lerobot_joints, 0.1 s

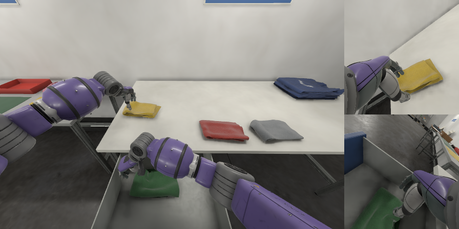R joints 73 -1 -71 76 52 -68 -24, 409 176 735, 0 -15 -99, 0 99 -15, 57, tips 15 11 124, 24 83 125, 6 83 125, -10 40 66. L joints 102 39 -72 74 49 -55 39, 711 228 923, 14 0 -99, -99 0 -14, 54, tips 15 -12 124, 24 -81 125, 6 -82 126, -10 -40 66. Torso joints 401. Base. Head 0 40. Camera 181 0 1290, 76 0 -65, 0 -100 0
{"right_j1.pos": 72.8, "right_j2.pos": -1.5, "right_j3.pos": -70.6, "right_j4.pos": 75.9, "right_j5.pos": 52.2, "right_j6.pos": -68.0, "right_j7.pos": -24.3, "right_grip.pos": 60, "right_thumb_x.pos": 15.0, "right_thumb_y.pos": 10.6, "right_thumb_z.pos": 124.4, "right_index_x.pos": 23.6, "right_index_y.pos": 83.1, "right_index_z.pos": 125.4, "right_middle_x.pos": 5.9, "right_middle_y.pos": 82.9, "right_middle_z.pos": 124.9, "right_ring_x.pos": -9.8, "right_ring_y.pos": 40.2, "right_ring_z.pos": 66.2, "left_j1.pos": 101.7, "left_j2.pos": 39.5, "left_j3.pos": -72.2, "left_j4.pos": 73.5, "left_j5.pos": 49.0, "left_j6.pos": -55.5, "left_j7.pos": 39.2, "left_grip.pos": 57, "left_thumb_x.pos": 14.8, "left_thumb_y.pos": -12.1, "left_thumb_z.pos": 124.4, "left_index_x.pos": 23.7, "left_index_y.pos": -81.3, "left_index_z.pos": 125.3, "left_middle_x.pos": 5.9, "left_middle_y.pos": -81.9, "left_middle_z.pos": 125.7, "left_ring_x.pos": -10.0, "left_ring_y.pos": -40.4, "left_ring_z.pos": 66.2, "t1.pos": 400.7, "forward.pos": 0.0, "left.pos": 0.0, "turn_left.pos": 0.0, "pan.pos": 0.1, "tilt.pos": 40.2}

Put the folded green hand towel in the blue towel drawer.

{"right_j1.pos": 74.0, "right_j2.pos": -2.0, "right_j3.pos": -75.6, "right_j4.pos": 70.6, "right_j5.pos": 55.1, "right_j6.pos": -61.3, "right_j7.pos": -25.4, "right_grip.pos": 60, "right_thumb_x.pos": 15.0, "right_thumb_y.pos": 10.3, "right_thumb_z.pos": 124.1, "right_index_x.pos": 23.5, "right_index_y.pos": 83.5, "right_index_z.pos": 125.0, "right_middle_x.pos": 5.9, "right_middle_y.pos": 82.6, "right_middle_z.pos": 125.1, "right_ring_x.pos": -10.1, "right_ring_y.pos": 40.2, "right_ring_z.pos": 66.1, "left_j1.pos": 101.7, "left_j2.pos": 39.5, "left_j3.pos": -72.2, "left_j4.pos": 73.6, "left_j5.pos": 49.0, "left_j6.pos": -55.5, "left_j7.pos": 39.2, "left_grip.pos": 57, "left_thumb_x.pos": 14.9, "left_thumb_y.pos": -12.4, "left_thumb_z.pos": 124.5, "left_index_x.pos": 23.7, "left_index_y.pos": -81.6, "left_index_z.pos": 124.8, "left_middle_x.pos": 6.1, "left_middle_y.pos": -81.6, "left_middle_z.pos": 125.0, "left_ring_x.pos": -10.0, "left_ring_y.pos": -40.2, "left_ring_z.pos": 65.4, "t1.pos": 400.1, "forward.pos": -0.1, "left.pos": 0.0, "turn_left.pos": 0.0, "pan.pos": 0.1, "tilt.pos": 40.2}
